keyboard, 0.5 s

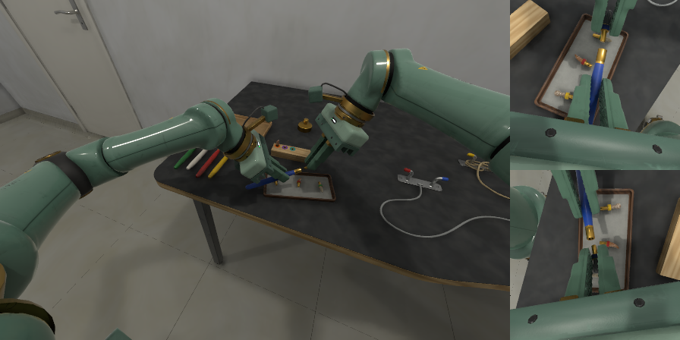R 132 318 354, -42 91 -6, -14 0 99, 9. L 64 345 343, 69 71 11, 13 2 -99, 12. Camera 414, 0 70 72, 100 0 0

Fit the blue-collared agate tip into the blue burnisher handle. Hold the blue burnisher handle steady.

R> a7 f1 s3 e1 x9 L> x12
